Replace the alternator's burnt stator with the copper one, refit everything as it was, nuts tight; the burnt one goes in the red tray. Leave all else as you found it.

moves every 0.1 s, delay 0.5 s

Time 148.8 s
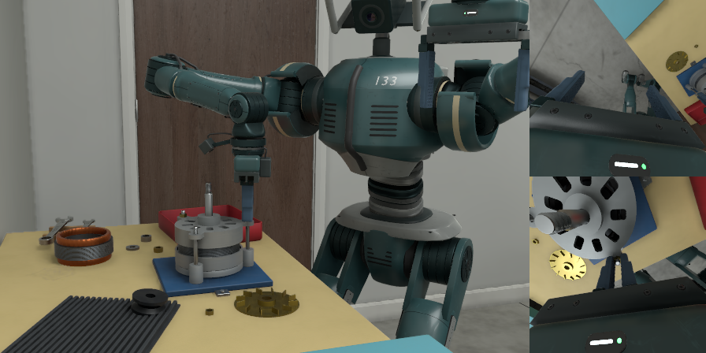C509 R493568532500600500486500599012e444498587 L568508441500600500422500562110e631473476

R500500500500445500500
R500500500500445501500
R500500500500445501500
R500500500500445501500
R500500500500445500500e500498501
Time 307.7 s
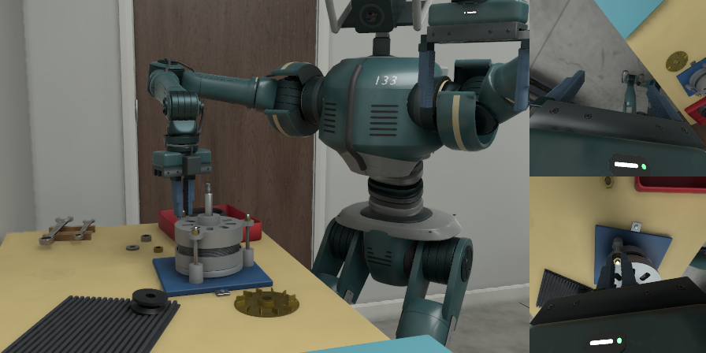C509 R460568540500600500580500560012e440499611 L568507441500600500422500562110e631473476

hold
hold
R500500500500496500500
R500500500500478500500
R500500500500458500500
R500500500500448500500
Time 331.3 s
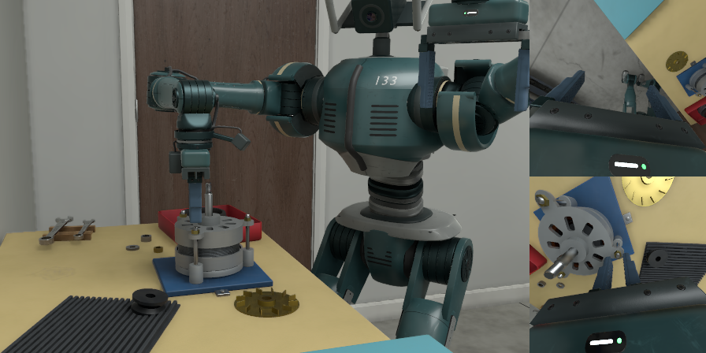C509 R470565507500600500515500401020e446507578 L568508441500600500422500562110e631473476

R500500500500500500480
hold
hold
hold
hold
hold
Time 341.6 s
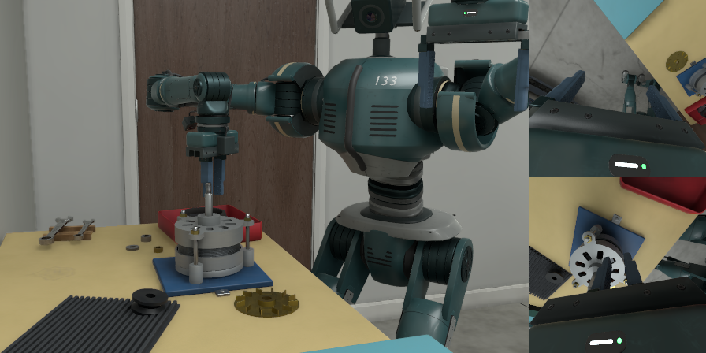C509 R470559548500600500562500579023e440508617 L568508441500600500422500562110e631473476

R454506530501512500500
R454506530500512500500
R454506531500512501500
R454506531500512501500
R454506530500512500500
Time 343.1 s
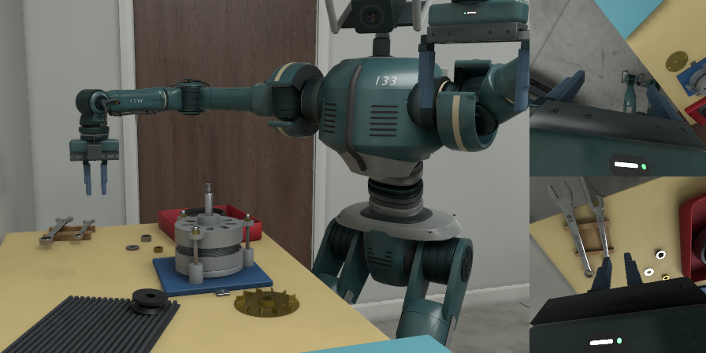C509 R397569597501600500598499522023e450512649 L568508441500600500422500562110e631473476

hold
hold
R500508500500500500506
R500518500
R499526500
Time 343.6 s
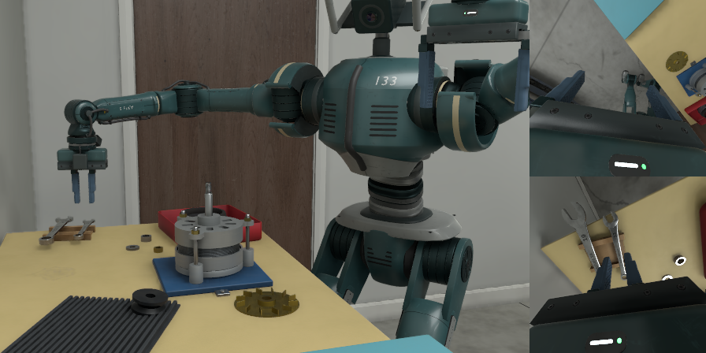C509 R391575600500600500599500514023e449513648 L568508441500600500422500562110e631473476

R499529500
R500525500
R500519499
R500514500
R500512500
R500507500
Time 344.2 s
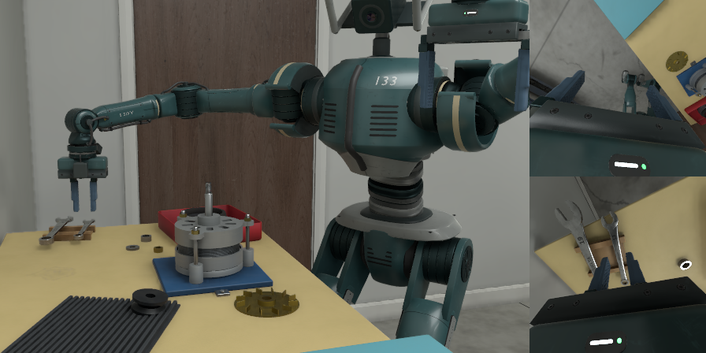C509 R391585601500600500599500514029e448515646 L568508441500600500422500562110e631473476

hold
hold
R500500500500501500471
hold
hold
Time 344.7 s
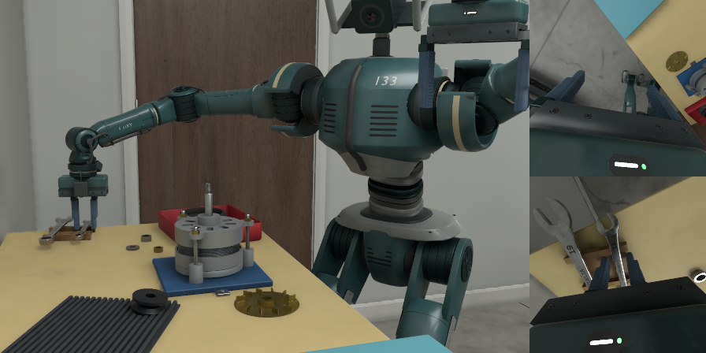C509 R391592601500600500599500514029e448516645 L568508441500600500422500562110e631473476

hold
hold
hold
hold
hold
R500489500
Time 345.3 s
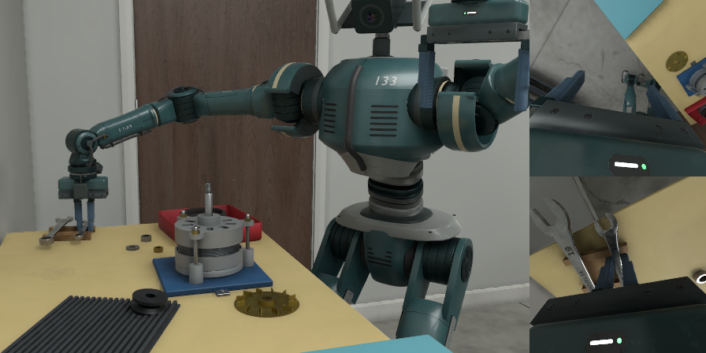C509 R391593600500600500599500513014e448516645 L568508441500600500422500562110e631473476

R502478499500498500500
R508476496500490500500
R517481493500481500500
R530485486500472500500
R542488481500466500500
R548489478500463500500
R550490477500461500500
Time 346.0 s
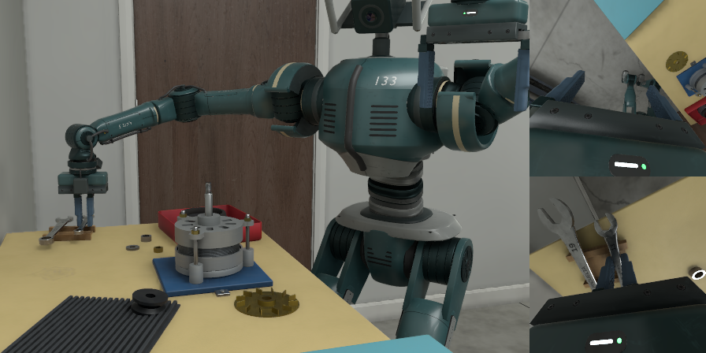C509 R392587600500600500599500516013e449515647 L568508441500600500422500562110e631473476

R550490477500461499500
R550490477500461499500
R550490477500461500500
R550489477500461500500
R550489476500461499500
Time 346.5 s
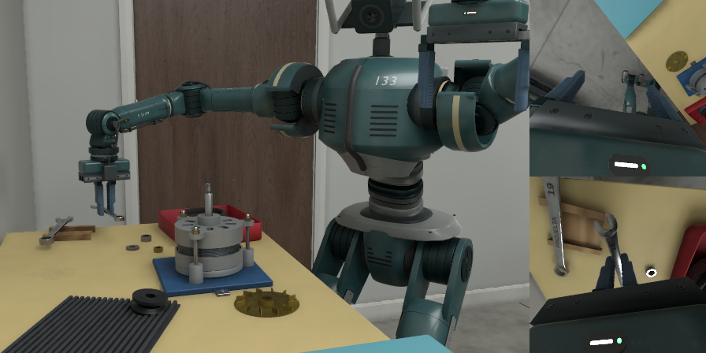C509 R411579591499600500574501568013e453512653 L568508441500600500422500562110e631473476

R550490476501461499500
R550490476500461500500
R550489477500462500500e486501474
R550489477500461500500e485500467
R549489477500461500500e484499462
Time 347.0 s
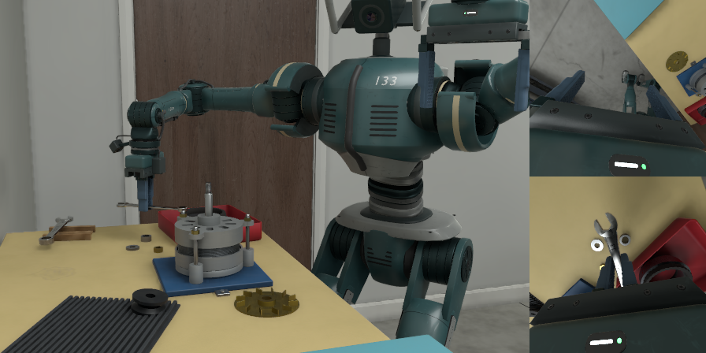C509 R438574579499600500510500600013e451513652 L568508441500600500422500562110e631473476

R550490477500462499500
R549489477501462499500
R547490478500463500500
R542491480500467500500
R532496485500473500500
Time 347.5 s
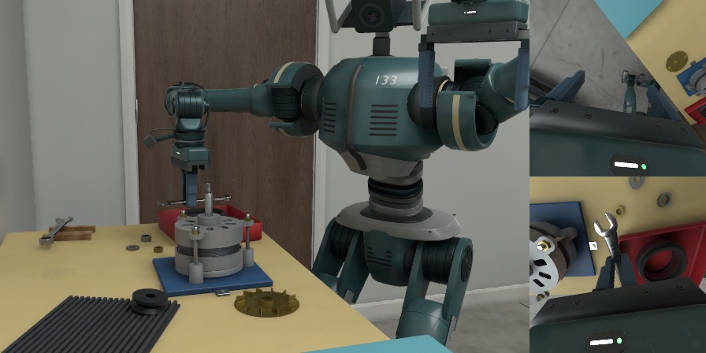C509 R465568566499600500440500580013e444514636 L568508441500600500422500562110e631473476

R522502490500480499500
R511511495500488499500
R504517498500494500500
R500517497
R500512496500499500500
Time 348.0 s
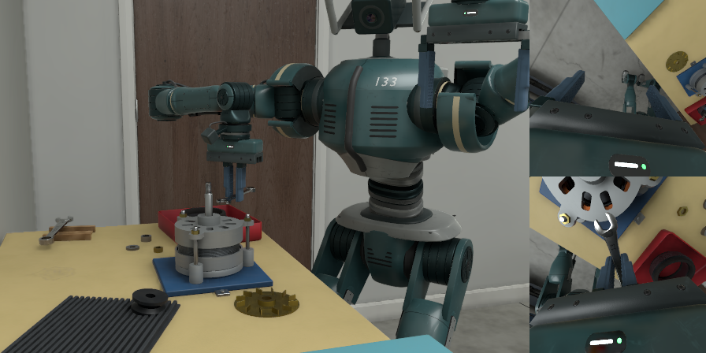C509 R489563554499600500403499526013e440514608 L568508441500600500422500562110e631473476

R500506497
hold
hold
hold
R499500499500499500500
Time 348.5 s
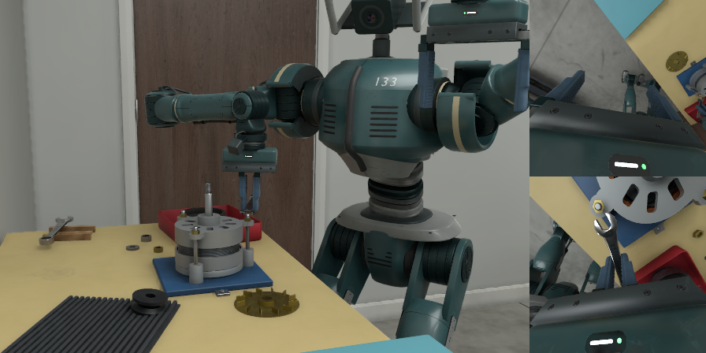C509 R494569552500600500400500510013e440518604 L568508441500600500422500562110e631474476

R498500498500498500500
R498500497
R500500496
R500500495
R500499496500499500500
R500500496
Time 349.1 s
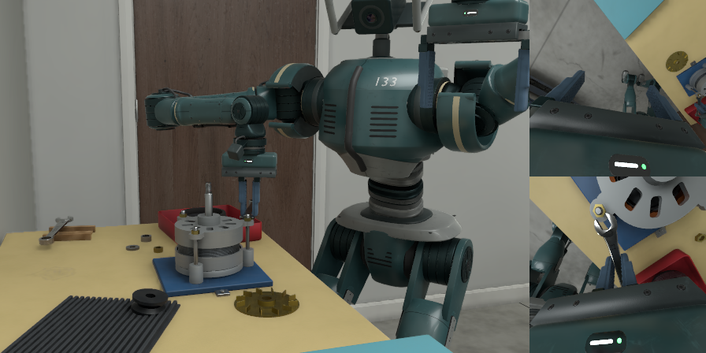C509 R493570551500600500400500507013e440518604 L568508441500600500422500562110e631474476

R501500495
R502500495
R501499495
hold
hold
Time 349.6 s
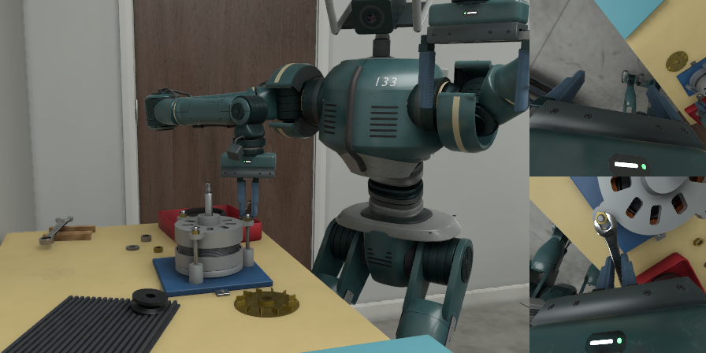C509 R493570549500600500400500507013e440518602 L568508441500600500422500562110e631474476

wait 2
R501500498499501500500
R503500498499504500500
R504500498499508500500
R505500498500510500500
R506500498500511500500
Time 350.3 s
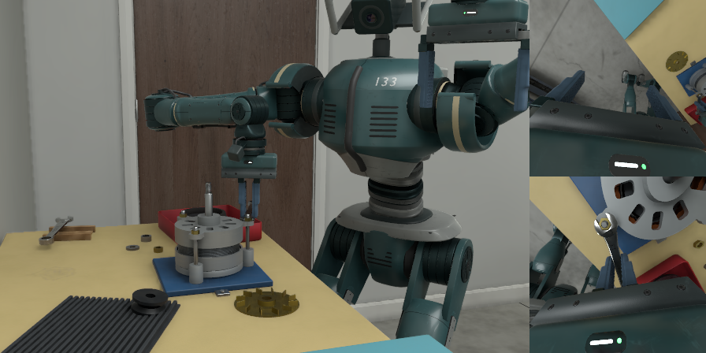C509 R494570547500600501400500507013e441518600 L568507441500600500422500562110e631474476

R506500497499511500500
R506500497499511500500
R506500497499511500500
R506500497499511500500e501498494
R506500497499511499500e502497494
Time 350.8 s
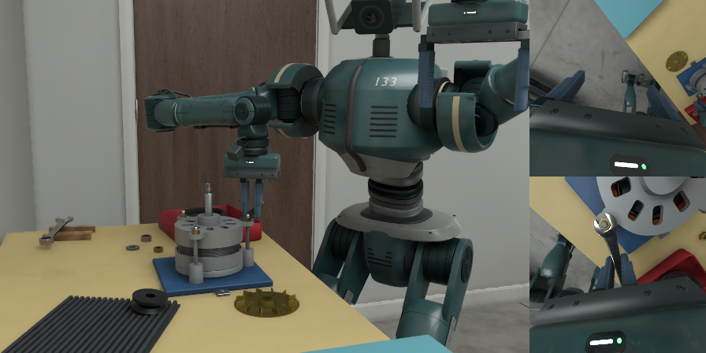C509 R495570547500600501402500520013e441519598 L568507441500600500422500562110e631474476

R506500496499511499500
R506500496499512500500
R506500496499512500500
R506500496499512500500
R506500495499512499500
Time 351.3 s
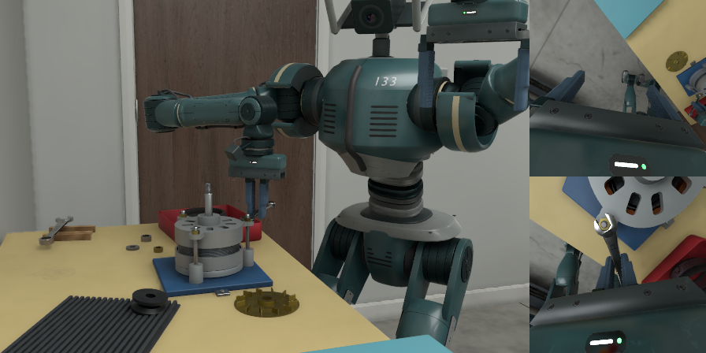C509 R498570547500600500407500537013e441518595 L567507441500600500422500562110e631473476

R506501495499512499500
R506501495499512500500
R506501494500512500500
R506501494500512499500
R505501494499512499500
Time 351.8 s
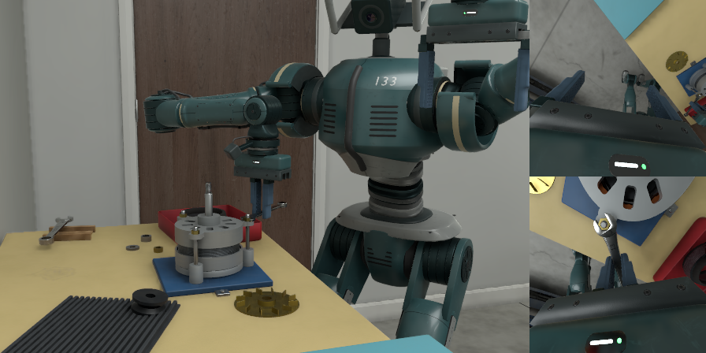C509 R501570546500600500416500554014e442519592 L568507441500600500422500562110e631473476

R505501494499512499500
R505501493499513499500
R505501493499513499500
R505501493499512499500
R505500492499513499500
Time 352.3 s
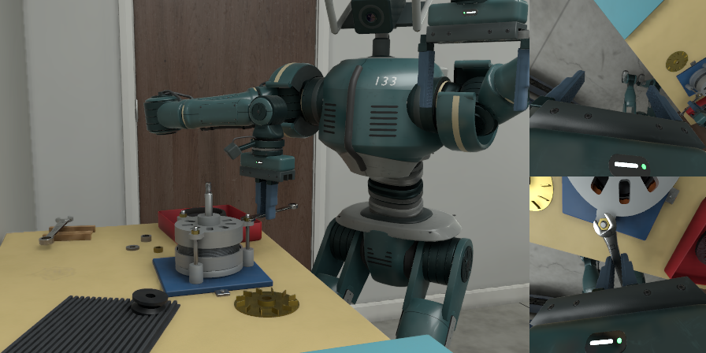C509 R503570544499600500427499569014e443519588 L567507441500600500422500562110e631473476

R505500492499513499500
R505500492499513499500
R504500492499513499500
R504500491499513499500
R504500491499513499500
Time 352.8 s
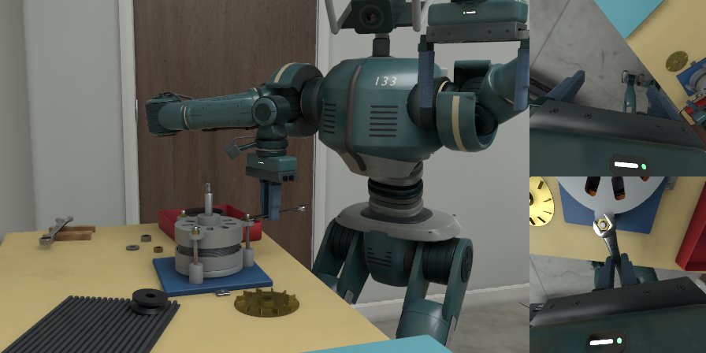C509 R505570542499600500442499581014e444520585 L567507441500600500422500562110e631473476

R504500491499513499500
R503500490499514500500
R503500490499513500500
R502500492498509499500
R502500494498506499500
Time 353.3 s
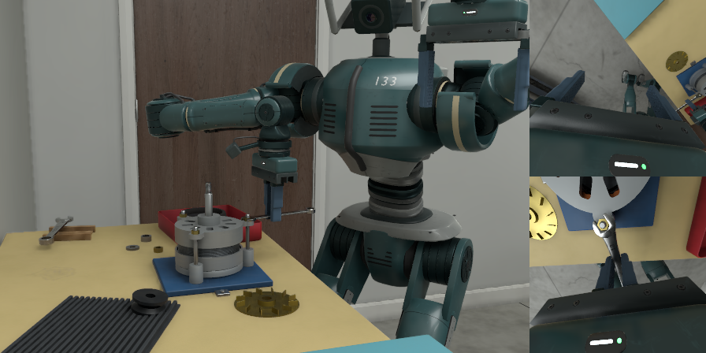C509 R506570540499600501459499591014e445521582 L567507441500600500422500562110e631473476

hold
hold
R501500496499500499500
R500500498499496499500
R499500499498494499500
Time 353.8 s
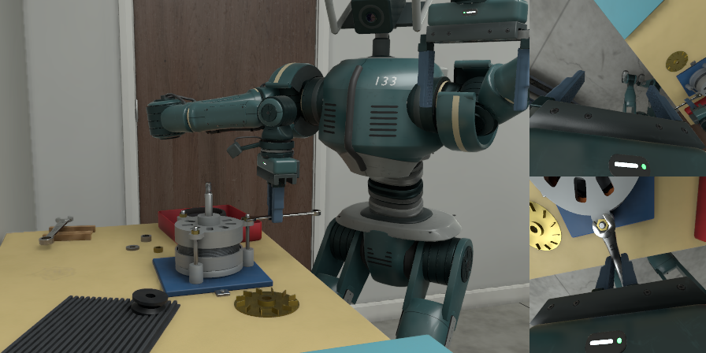C509 R507570538499600501469499595014e446521580 L567507441500600499422500562110e631473476

R499500501499493500500
hold
R501500501
R503500503
R506500505
